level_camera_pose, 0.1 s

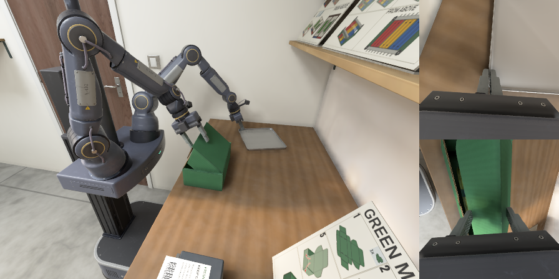R -47 407 689, 48 87 -11, 85 -50 -19, 69. L 207 541 1091, 42 91 3, 8 0 -100, 3. Base. Camera 1381, 0 50 87, 100 0 0
R488602422548587489585450481069 L552635523542591503508500400003 B500500500

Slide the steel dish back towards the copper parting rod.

R489608422545589490586454480068 L560635520542591503508500400000
